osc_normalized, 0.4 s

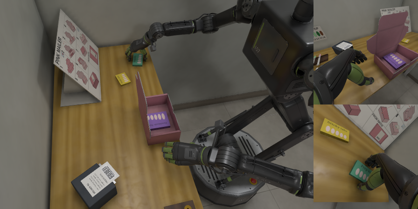R 513 -453 774, -2 -11 -99, 97 -23 0, 73, tips 15 3 125, 21 92 125, 4 90 125, -13 90 122, -27 92 108. L 479 198 887, 0 -57 -82, -97 20 -14, 64, tips 15 -7 125, 21 -86 125, 4 -87 125, -12 -87 122, -27 -89 109. Base. Camera 688 620 1680, -17 -62 -77, -97 23 4

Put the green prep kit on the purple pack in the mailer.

[0.000, 0.000, 0.000, -0.001, 0.001, -0.006, -0.27, -0.001, 0.023, 0.000, 0.000, -0.032, 0.001, 0.000, -0.043, 0.000, 0.000, -0.044, 0.000, 0.000, -0.056, 0.001, 0.000, 0.000, 0.000, 0.000, 0.000, 0.000, -0.35, 0.000, 0.000, 0.000, 0.000, 0.000, 0.000, 0.000, 0.000, 0.000, 0.000, 0.000, 0.000, 0.000, 0.000, 0.000, 0.000, 0.000, 0.000]
